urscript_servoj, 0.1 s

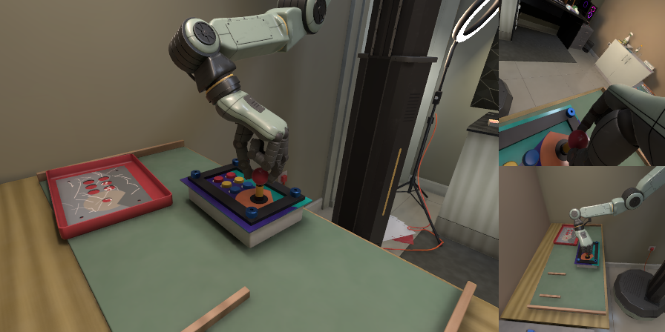R joints -33 39 44 34 -98 -113, 483 388 926, 0 0 -100, -84 55 0, 16, tips 20 31 148, 21 77 150, 8 54 75, -14 52 68. Torso joints 813. Base. Camera 647 860 1166, -26 -87 -41, -96 27 3
servoj([-0.5794, 0.6761, 0.7717, 0.5890, -1.7157, -1.9741])
rq_move(220)
set_thumb([0.020, 0.031, 0.148])
set_index([0.021, 0.077, 0.150])
set_middle([0.008, 0.054, 0.075])
set_ring([-0.014, 0.052, 0.068])
set_torso([0.813])
set_base([0.000, 0.000, 0.0000])

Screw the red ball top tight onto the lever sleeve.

servoj([-0.5702, 0.6357, 0.8436, 0.6086, -1.6977, -1.8917])
rq_move(254)
set_thumb([0.021, 0.044, 0.145])
set_index([0.023, 0.065, 0.147])
set_base([0.000, 0.000, -0.0001])
